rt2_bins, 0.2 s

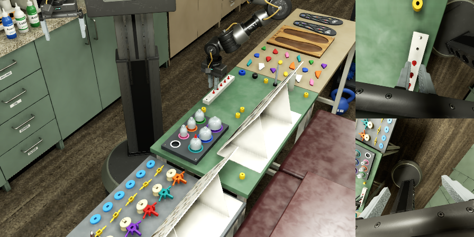R 364 -229 492, 0 0 -100, 0 -100 0, 110. L 138 341 63, 0 0 -100, -67 -74 0, 18. Base. Camera 1623 23 1125, -77 8 -64, 12 99 -2

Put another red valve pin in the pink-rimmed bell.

0 128 128 128 128 128 128 0 128 128 128 128 128 128 214 128 128 128
